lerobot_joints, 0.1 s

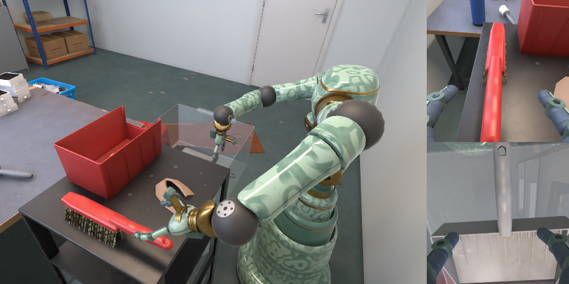R joints 74 -6 -82 71 65 -92 -14, 386 127 125, 0 0 -100, 0 100 0, 64, tips 0 -38 97, 0 37 97. L joints 14 122 -61 71 -141 -47 -12, 322 610 337, 87 1 -50, 1 -100 0, 66, tips 0 39 96, 0 -38 97. Torso joints 298. Camera 126 835 720, 31 -75 -58, -90 -42 8
{"right_j1.pos": 74.3, "right_j2.pos": -6.3, "right_j3.pos": -81.5, "right_j4.pos": 71.4, "right_j5.pos": 65.5, "right_j6.pos": -92.4, "right_j7.pos": -14.4, "right_grip.pos": 77, "right_thumb_x.pos": 0.0, "right_thumb_y.pos": -37.9, "right_thumb_z.pos": 96.9, "right_index_x.pos": 0.0, "right_index_y.pos": 37.0, "right_index_z.pos": 96.9, "left_j1.pos": 13.8, "left_j2.pos": 122.2, "left_j3.pos": -61.3, "left_j4.pos": 70.9, "left_j5.pos": -140.9, "left_j6.pos": -46.8, "left_j7.pos": -12.1, "left_grip.pos": 79, "left_thumb_x.pos": 0.0, "left_thumb_y.pos": 38.8, "left_thumb_z.pos": 96.5, "left_index_x.pos": 0.0, "left_index_y.pos": -38.0, "left_index_z.pos": 96.8, "t1.pos": 297.8}

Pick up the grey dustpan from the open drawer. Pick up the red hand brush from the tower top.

{"right_j1.pos": 73.8, "right_j2.pos": -6.6, "right_j3.pos": -81.9, "right_j4.pos": 70.5, "right_j5.pos": 65.0, "right_j6.pos": -91.6, "right_j7.pos": -14.8, "right_grip.pos": 59, "right_thumb_x.pos": 0.0, "right_thumb_y.pos": -26.9, "right_thumb_z.pos": 96.9, "right_index_x.pos": 0.0, "right_index_y.pos": 26.0, "right_index_z.pos": 96.9, "left_j1.pos": 13.4, "left_j2.pos": 121.6, "left_j3.pos": -60.8, "left_j4.pos": 70.6, "left_j5.pos": -141.0, "left_j6.pos": -46.5, "left_j7.pos": -12.3, "left_grip.pos": 59, "left_thumb_x.pos": 0.0, "left_thumb_y.pos": 25.8, "left_thumb_z.pos": 96.5, "left_index_x.pos": 0.0, "left_index_y.pos": -26.0, "left_index_z.pos": 96.8, "t1.pos": 297.8}
